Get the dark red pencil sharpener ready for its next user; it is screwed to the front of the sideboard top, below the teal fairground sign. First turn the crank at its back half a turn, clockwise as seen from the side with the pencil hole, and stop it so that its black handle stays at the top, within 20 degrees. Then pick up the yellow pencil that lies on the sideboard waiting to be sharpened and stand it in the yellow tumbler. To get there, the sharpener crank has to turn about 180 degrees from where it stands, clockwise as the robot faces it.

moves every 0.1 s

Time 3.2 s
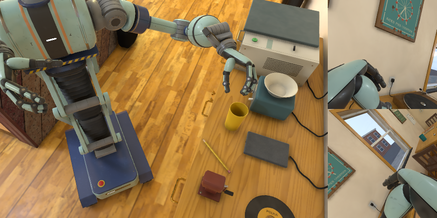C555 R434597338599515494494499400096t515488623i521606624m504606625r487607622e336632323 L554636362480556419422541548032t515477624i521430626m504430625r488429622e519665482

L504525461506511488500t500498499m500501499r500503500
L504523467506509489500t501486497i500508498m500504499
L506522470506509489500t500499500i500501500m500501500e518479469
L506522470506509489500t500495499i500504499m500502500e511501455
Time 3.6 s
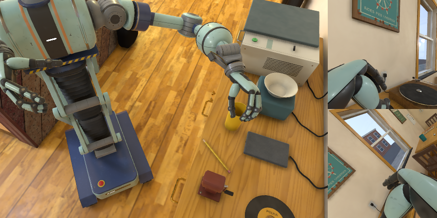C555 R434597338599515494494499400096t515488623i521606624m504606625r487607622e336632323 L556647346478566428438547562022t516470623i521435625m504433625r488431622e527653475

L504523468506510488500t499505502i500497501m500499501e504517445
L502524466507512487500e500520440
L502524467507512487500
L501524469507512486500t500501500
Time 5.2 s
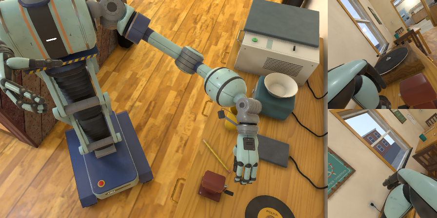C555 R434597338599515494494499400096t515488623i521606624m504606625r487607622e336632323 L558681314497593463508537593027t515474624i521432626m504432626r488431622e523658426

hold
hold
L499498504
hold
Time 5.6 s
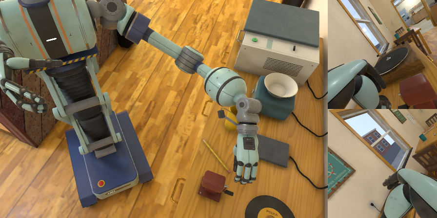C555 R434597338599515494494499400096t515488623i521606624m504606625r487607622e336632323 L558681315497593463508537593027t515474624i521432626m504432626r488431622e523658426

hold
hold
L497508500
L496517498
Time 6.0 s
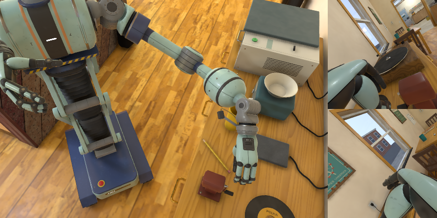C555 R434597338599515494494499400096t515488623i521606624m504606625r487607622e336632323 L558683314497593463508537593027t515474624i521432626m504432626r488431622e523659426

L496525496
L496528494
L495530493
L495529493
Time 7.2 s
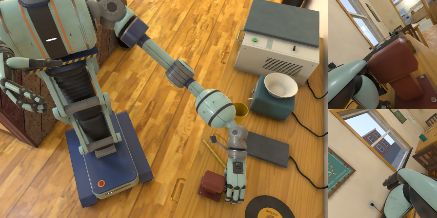C555 R434597338599515494494499400096t515488623i521606624m504606625r487607622e336632323 L556708306497593463508537593027t515474624i521432626m504432626r488431622e514665414

hold
hold
hold
L498496504
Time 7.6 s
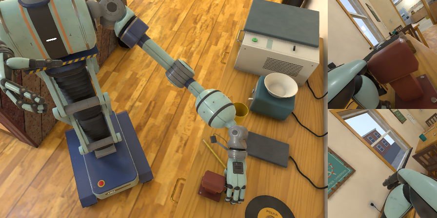C555 R434597338599515494494499400096t515488623i521606624m504606625r487607622e336632323 L556708306497593463508537593027t515474624i521432626m504432626r488431622e514665414

hold
hold
hold
Lt500496500i500504500m500504500r500503500
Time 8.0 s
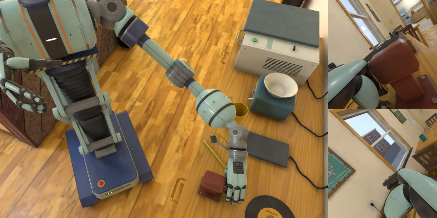C555 R434597338599515494494499400096t515488623i521606624m504606625r487607622e336632323 L556708306497593463508537593027t515474624i521432626m504432626r488431622e514665414

Lt500495500i500505500m500506500r500505500
Lt500495500i500506500r500505500
Lt500496500i500506500m500506500r500505500
Lt500496500i500506500m500506500r500505500
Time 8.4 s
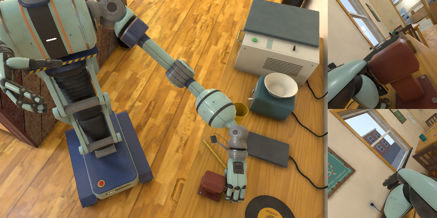C555 R434597338599515494494499400096t515488623i521606624m504606625r487607622e336632323 L556708306497593463508537593014t515468624i521439626m504439626r488438622e514665414

Lt500496500i500506500m500506500r500505500
Lt500496500i500506500m500506500r500505500
Lt500495500i500506500m500506500r500505500
Lt500495500i500506499m500501499r500505500
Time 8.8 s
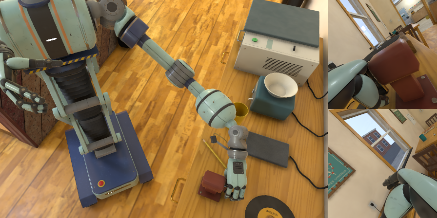C555 R434597338599515494494499400096t515488623i521606624m504606625r487607622e336632323 L556708306497593463508537593002t515463625i521446626m504446626r488444622e514665414

Lt500495500m500500499r500505500
Lt500499499i500502499m500503499r500505500
L498497506t501489496i499507498m500507498r500507500
L499497509t502479491i499512495m500509497
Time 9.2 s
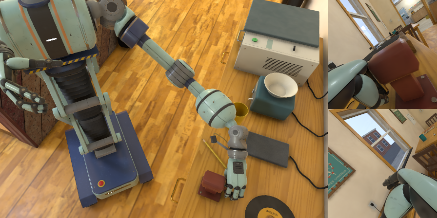C555 R434597338599515494494499400096t515488623i521606624m504606625r487607622e336632323 L556708306497593463508537593000t515461624i521448626m504448625r487451622e514665414

L501497511t504473487i498516492m501509495
L502496514499500500500i498516492
L503495519t503476489
L503490523i493511495
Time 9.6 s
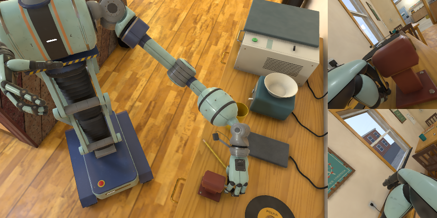C555 R434597337599516494494499400096t515488623i521606624m504606625r487607622e336632323 L558708310496593464507536593000t515455622i527452624m505451624r488453622e515665417

L503485522t503479490i493511495m500505498
L502480518i494513494
L503475514t505481491i497516492
L502471509i498516493m500506497
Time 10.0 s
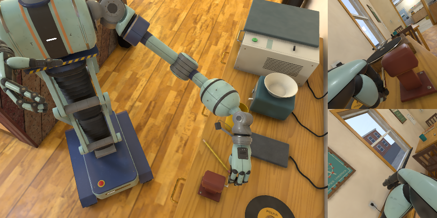C555 R434597338599515494494499400096t515488623i521606624m504606625r487607622e336632323 L560701316497593463508537592000t513454622i521450625m504450624r488453622e518666425

L500469504e505484490
L497469498
L495471493i501518491
L494475489i501519491
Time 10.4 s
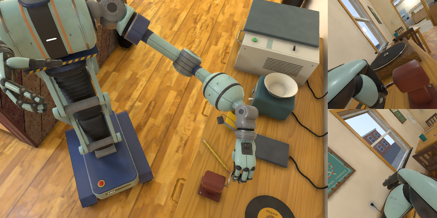C555 R434597338599515494494499400096t515488623i521606624m504606625r487607622e336632323 L559689314497593463508537592000t512454622i519449625m504450624r488453622e521662425

L493480487t506482492
L492485487i499517492
L491489487
L492492489t504482491
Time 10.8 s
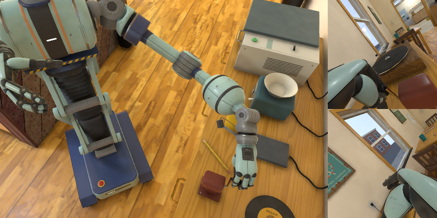C555 R434597338599515494494499400096t515488623i521606624m504606625r487607622e336632323 L557685307497593463508537592000t513455622i522450625m504451624r488453622e520659419

L494494493
L495495497
L496496500t504482492
hold
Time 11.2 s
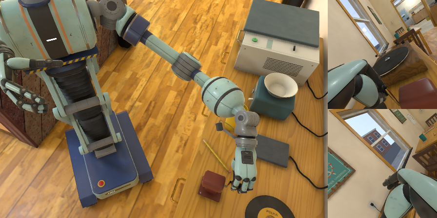C555 R434597338599515494494499400096t515488623i521606624m504606625r487607622e336632323 L556685305497593463508537592000t513455622i522451625m504451624r488453622e519658417

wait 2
L498497503t502490497i499508497m501503499
Lt500499500i500500501m500501500
Lt500501500m500499500r500499500
Li499500499
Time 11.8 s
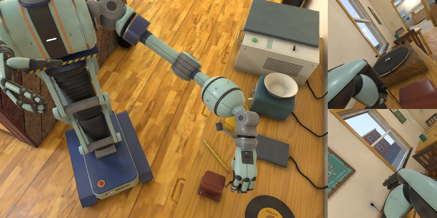C555 R434597338599515494494499400096t515488623i521606624m504606625r487607622e336632323 L556684305497593462508538592000t513457623i522448626m504450624r488453622e519658417

Lt500500499i500500499m500498499r500498500
Lt500500499i500499499m500498500r500498500
Lt500504500i500496500m500495500r500494500
Lt501512501i500490500m500491500r500492500
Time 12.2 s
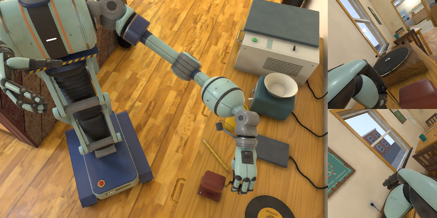C555 R434597338599515494494499400096t515488623i521606624m504606625r487607622e336632323 L556684305497593462508538592000t513459622i522447625m504447624r488450622e519658417

Lt502519502i499487500m500486501r500484500
Lt501517501i499486500m500486501r500482500
Lt501509501m500490501
hold
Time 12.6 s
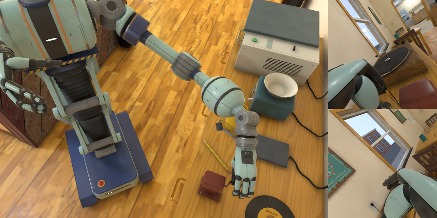C555 R434597338599515494494499400096t515488623i521606624m504606625r487607622e336632323 L556684305497593463508538592032t515477624i521431625m504431625r488430622e519658416

Lt500499500
Lt500499500
L498496504
L498492506
L499486508
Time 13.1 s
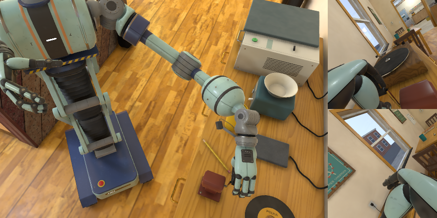C555 R434597338599515494494499400096t515488623i521606624m504606625r487607622e336632323 L555683305497593463508537592031t515477624i521430625m504430625r488429622e519658417

L500480512
L500475515
L500473518
L499474518
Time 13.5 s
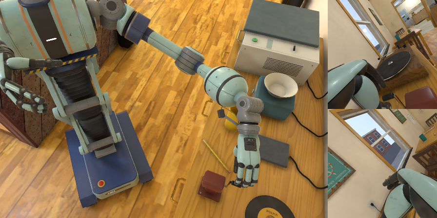C555 R434597338599515494494499400096t515488623i521606624m504606625r487607622e336632323 L556672311497593463508538592031t515477624i521430625m504430625r488429622e523656422

L499479517
L499487513
L499494507
hold
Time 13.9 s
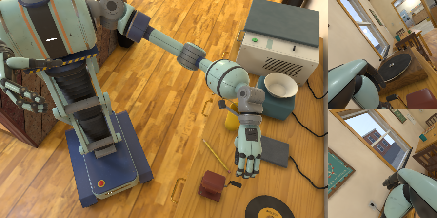C555 R434597338599515494494499400096t515488623i521606624m504606625r487607622e336632323 L556668315497593463508538592031t515477624i521430625m504430625r488429622e525655427

hold
hold
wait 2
L498499503
hold
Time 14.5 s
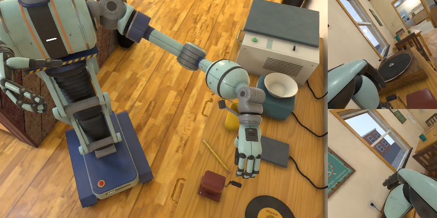C555 R434597338599515494494499400096t515488623i521606624m504606625r487607622e336632323 L556668315497593463508538592031t515477624i521430625m504430625r488429622e525655427

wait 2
Lt500501501i500498501
Lt500508502i499489502m501507496r500505498
Lt500521502i497477502m501522478r501522485
Lt500529499i495470498m502526459r502531463
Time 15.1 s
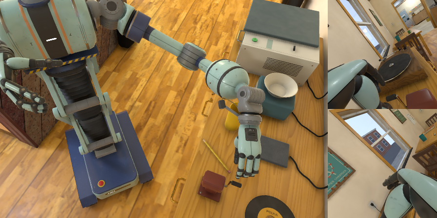C555 R434597338599515494494499400096t515488623i521606624m504606625r487607622e336632323 L556668315497593463508537592041t515485626i520418628m503440618r488438618e525655427

Lt500527497i495476496m503517460r502523454
Lm502505475r502509465
Lm500501491r500499483
Lm500500495r500499492
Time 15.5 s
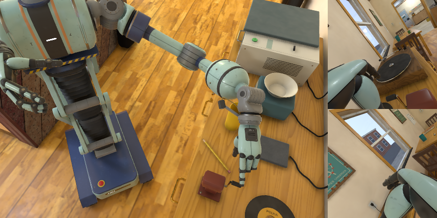C555 R434597338599515494494499400096t515488623i521606624m504606625r487607622e336632323 L556668315497593463508538592071t515511623i515394624m507457578r490460570e525655427

Lm500499496
L497499508501501499500t500493501i500503501
L494498517501504498500t500489502i500506502
L490497529501507496500t500487501i500509502
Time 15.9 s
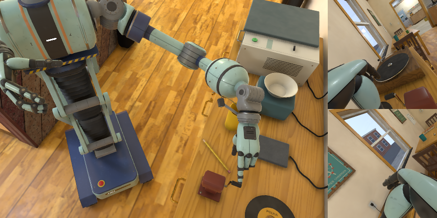C555 R434597338599515494494499400096t515488623i521606624m504606625r487607622e336632323 L555668318497593464511536593064t515506624i515397625m506456574r490460566e525655430

L487497540502511495500t500490499i500511501e506499520
L485500546503514494500t500490493i500511498e507496525
L485503548504516493500t500490487i500509493e505497525
L485506547504517492500t501490485i500508489
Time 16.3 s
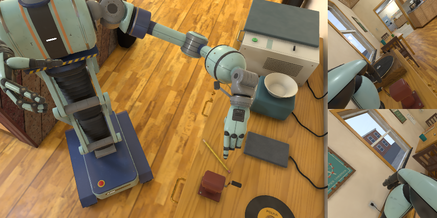C555 R434597338599515494494499400096t515488623i521606624m504606625r487607622e336632323 L549668335500595468532530590042t515491618i515412623m506456574r490460566e529654446

L486510543504517492500t501492488i500508486
L488514538504517493500t501492493i501509488
L490518535504518493500t501490497i501509493
L491522530504518492500t501490499i501510497
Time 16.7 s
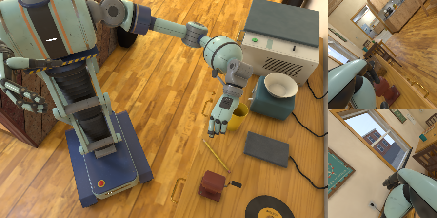C555 R434597338599515494494499400096t515488623i521606624m504606625r487607622e336632323 L544674351504596473556520580025t516480606i516424608m506456574r490460566e530652458

L492526526504517492500t501491500i501510500
L494529521505517492500t500499500i500501499
L496533516505517492500t500499499i501504498m500500498r500500498
L497535510504515493500t499506500i500502500m499500500r500500499
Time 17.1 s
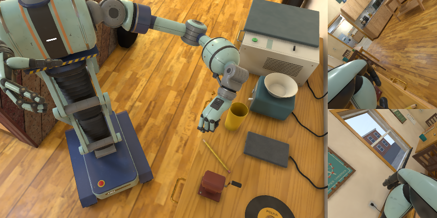C555 R434597338599515494494499400096t515488623i521606624m504606625r487607622e336632323 L542687360510597477577507564015t517474606i517431607m507456574r490460566e529653461

L498535506503513494500t500501500i500504501m500500501r501500500
L499531504502509496500t501497500i500503501r500500501
L500525502501504498500t501496500
L501516502t500497500i500501500
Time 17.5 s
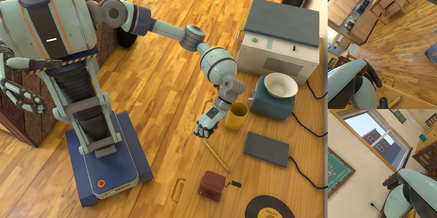C555 R434597338599515494494499400096t515488623i521606624m504606625r487607622e336632323 L542699361513597479585500553013t517474606i517435608m506456574r490460566e528658458

L500507502t500495499i501506498m500500498r500500499
Lt500501500i500500501m499500500r501500500
Lt500500499i500501500r501500500
L499499502t500501501i499497501m500500501r500500501
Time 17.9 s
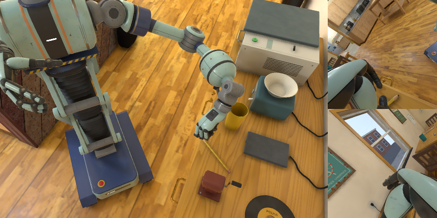C555 R434597338599515494494499400096t515488623i521606624m504606625r487607622e336632323 L542702360513597479585500553010t517472606i518437608m506456574r491460566e528659458

L500503501i500499500
L502511499i500499500
L504519497
L504523496
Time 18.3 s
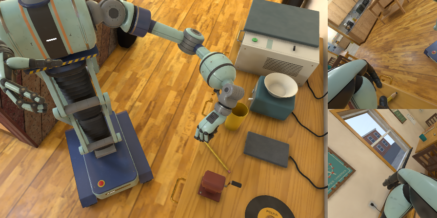C555 R434597338599515494494499400096t515488623i521606624m504606625r487607622e336632323 L543707359513597479585500553010t517471607i518436608m506456574r490460566e527661456

L503522496
L501517498
L501511499
L500508500
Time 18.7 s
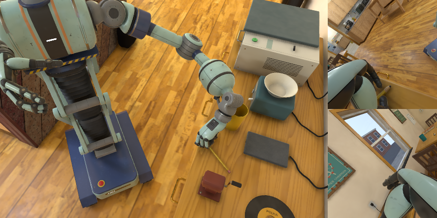C555 R434597338599515494494499400096t515488623i521606624m504606625r487607622e336632323 L544714357513597479585500553010t517471607i518436608m506456574r490460566e525664453

L500505501
hold
L500501502500500500500
hold
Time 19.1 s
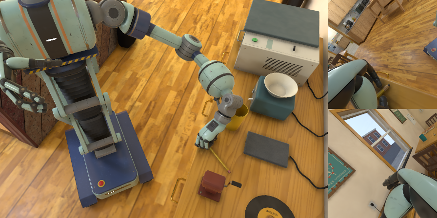C555 R433597338599515494494499400096t515488623i521606624m504606625r487607622e336632323 L544716357513597479585500553010t517471607i518436607m506456574r490460566e525665452

hold
Lt500496500i500503501
Lt500495500i500504501
Li500504501
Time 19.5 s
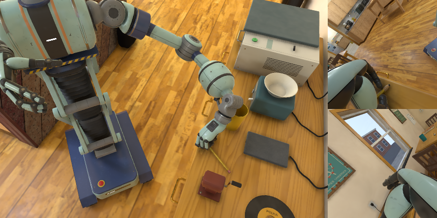C555 R433597338599515494494499400096t515488623i521606624m504606625r487607622e336632323 L544716357513597479585500552005t517467607i518438607m506456574r490460566e525665452

Lt500497500i500505501
Li500505501
Li500505501
Lt500498500i500505500
